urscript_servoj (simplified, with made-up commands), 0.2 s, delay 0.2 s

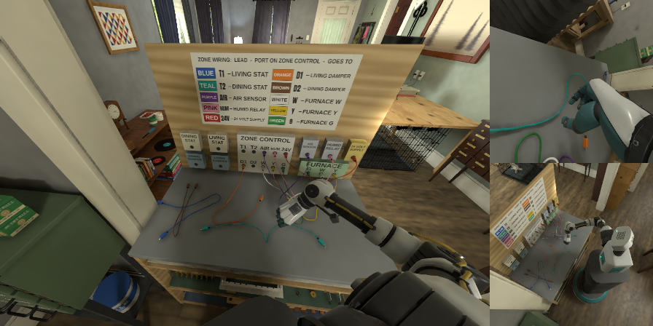R joints -10 58 108 89 -71 -97, 358 -362 907, 35 -2 -94, -16 98 -8, 17, tips 15 24 125, 15 70 126, 7 43 74, -10 40 66, -21 39 60. Torso joints 442. Base. Head -25 39. Camera 68 -42 1556, 71 -32 -63, -42 -91 0
servoj([-0.1759, 1.0079, 1.8908, 1.5517, -1.2349, -1.6927])
rq_move(210)
set_thumb([0.015, 0.024, 0.125])
set_index([0.015, 0.070, 0.126])
set_middle([0.007, 0.043, 0.074])
set_ring([-0.010, 0.040, 0.066])
set_little([-0.021, 0.039, 0.060])
set_torso([0.442])
set_base([0.000, 0.000, 0.0000])
set_head([-0.4321, 0.6799])

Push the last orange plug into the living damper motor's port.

servoj([-0.1097, 0.7725, 1.9919, 1.1106, -1.1857, -1.3533])
set_index([0.015, 0.070, 0.125])
set_little([-0.021, 0.039, 0.059])
set_base([0.000, 0.000, 0.0006])
